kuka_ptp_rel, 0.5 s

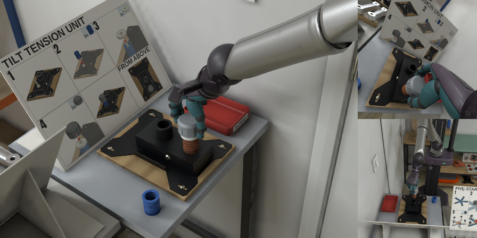R joints 42 35 33 98 -45 20 31, 604 -143 128, -1 1 -100, 98 -22 -2, 60, tips 15 9 125, 24 84 125, 7 84 125, -10 40 66, -22 40 58. Torso joints 641. Camera 52 450 819, 54 -55 -64, -74 -67 -6

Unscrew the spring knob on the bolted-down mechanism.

PTP_REL {A1 -27.33, A2 3.21, A3 -22.40, A4 -9.13, A5 -1.34, A6 28.05, A7 51.38}
GRIP(60.4)
SET_little({little_x 0.7, little_y -1.0, little_z 1.4})
